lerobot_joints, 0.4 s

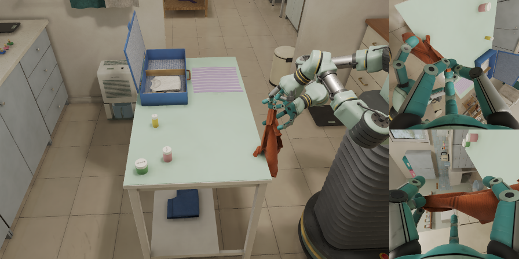R joints 67 32 -82 122 17 -79 -49, 604 -20 1054, 91 38 -17, -33 40 -85, 119, tips 0 -68 147, 58 34 147, -59 33 147. L joints 97 15 -76 91 102 -105 -63, 614 -14 1128, 51 -19 -84, 85 22 47, 0, tips 0 0 145, 9 2 146, 1 -13 146. Torso joints 377. Base. Camera 944 952 1855, -2 -75 -66, -100 4 -1
{"right_j1.pos": 66.8, "right_j2.pos": 31.8, "right_j3.pos": -81.9, "right_j4.pos": 121.8, "right_j5.pos": 16.5, "right_j6.pos": -78.9, "right_j7.pos": -49.1, "right_grip.pos": 84, "right_thumb_x.pos": 0.0, "right_thumb_y.pos": -68.3, "right_thumb_z.pos": 147.0, "right_index_x.pos": 58.3, "right_index_y.pos": 33.9, "right_index_z.pos": 146.7, "right_middle_x.pos": -58.5, "right_middle_y.pos": 33.5, "right_middle_z.pos": 147.1, "left_j1.pos": 96.7, "left_j2.pos": 15.1, "left_j3.pos": -75.7, "left_j4.pos": 90.7, "left_j5.pos": 102.3, "left_j6.pos": -105.0, "left_j7.pos": -62.6, "left_grip.pos": 0, "left_thumb_x.pos": 0.0, "left_thumb_y.pos": 0.4, "left_thumb_z.pos": 145.1, "left_index_x.pos": 8.9, "left_index_y.pos": 2.4, "left_index_z.pos": 146.1, "left_middle_x.pos": 1.0, "left_middle_y.pos": -13.4, "left_middle_z.pos": 146.2, "t1.pos": 376.8, "forward.pos": 0.0, "left.pos": 0.0, "turn_left.pos": 0.0}

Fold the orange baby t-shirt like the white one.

{"right_j1.pos": 66.7, "right_j2.pos": 31.8, "right_j3.pos": -81.9, "right_j4.pos": 122.1, "right_j5.pos": 16.6, "right_j6.pos": -79.3, "right_j7.pos": -49.0, "right_grip.pos": 83, "right_thumb_x.pos": 0.0, "right_thumb_y.pos": -64.8, "right_thumb_z.pos": 146.9, "right_index_x.pos": 56.4, "right_index_y.pos": 33.0, "right_index_z.pos": 146.7, "right_middle_x.pos": -57.2, "right_middle_y.pos": 32.5, "right_middle_z.pos": 147.1, "left_j1.pos": 97.2, "left_j2.pos": 15.2, "left_j3.pos": -75.7, "left_j4.pos": 90.8, "left_j5.pos": 102.9, "left_j6.pos": -105.4, "left_j7.pos": -62.3, "left_grip.pos": 34, "left_thumb_x.pos": 0.0, "left_thumb_y.pos": -26.4, "left_thumb_z.pos": 124.0, "left_index_x.pos": -29.5, "left_index_y.pos": 17.2, "left_index_z.pos": 111.0, "left_middle_x.pos": 30.5, "left_middle_y.pos": 17.4, "left_middle_z.pos": 110.4, "t1.pos": 377.1, "forward.pos": -0.1, "left.pos": 0.0, "turn_left.pos": 0.0}
